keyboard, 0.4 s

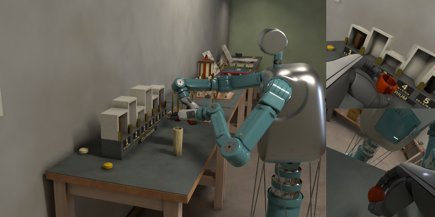R 171 542 1852, 0 100 0, 67 0 -74, 37, tips 15 20 124, 21 72 126, 4 72 125. L 81 467 1680, -35 38 86, 92 0 38, 38, tips 15 -19 124, 21 -73 125, 4 -71 125. Base. Camera 612, 0 25 97, 100 -1 0

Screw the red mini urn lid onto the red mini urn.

R> d19 r7 w11 q16 x14 L> d45 f47 w57 e7 x15
